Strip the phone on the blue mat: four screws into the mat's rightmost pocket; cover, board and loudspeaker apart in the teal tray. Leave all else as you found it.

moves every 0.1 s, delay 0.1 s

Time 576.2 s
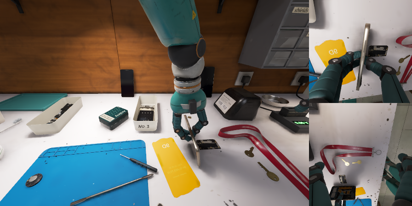C529 R593534289500600500505500400126t500410637i512588638m488588638e637458232 L527558314517599501598483505000t500509645i512495646m488493647e476445281 E499529

L504501500500500507500e510506495
L504500500500500507500e511507495
L504500500500500509500e512510494
L505500500499500511500e514515493
L506499500499500511500e515519493
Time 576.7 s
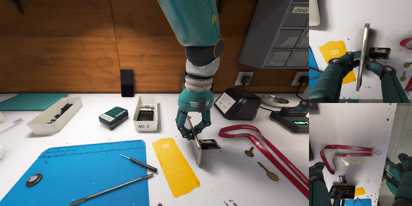C529 R593534289500600500505500400126t500410637i512588638m488588638e637458232 L528558314502600500600498504000t500509645i512495646m488493647e481450280 E499529

L506500500500500511500e514522493
L505500501500500511500e514524492
L505501500500500510500e515526490
L505502501500500509500e515529488
L504501500500500509500e515531486
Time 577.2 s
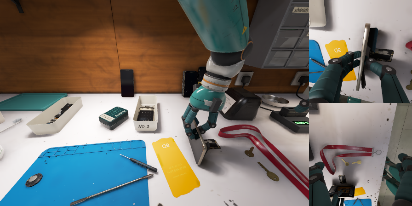C529 R593534289500600500505500400126t500410637i512588638m488588638e637458232 L531557315482598499598518504000t500509645i512495646m488493647e489462275 E499529

Le510521490
hold
L500500500500500500500
L500501499
hold
